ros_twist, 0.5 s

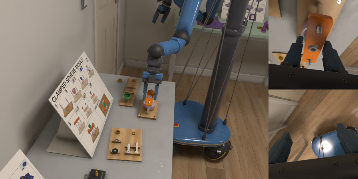R 442 -54 973, 28 13 -95, -20 -96 -19, 94. L 35 741 881, -15 32 -93, -91 -42 0, 42. Base. Camera -470 1726 1623, 44 -72 -54, -83 -55 6

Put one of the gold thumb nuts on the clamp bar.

right_twist: {linear: {x: 0.000, y: 0.000, z: 0.000}, angular: {x: 0.00, y: 0.00, z: 0.00}}
right_gripper: {position: 0.094}
left_twist: {linear: {x: 0.049, y: -0.024, z: 0.093}, angular: {x: -0.05, y: -0.05, z: 0.12}}
left_gripper: {position: 0.042}
cmd_vel: {linear: {x: 0.000, y: 0.000}, angular: {z: 0.000}}
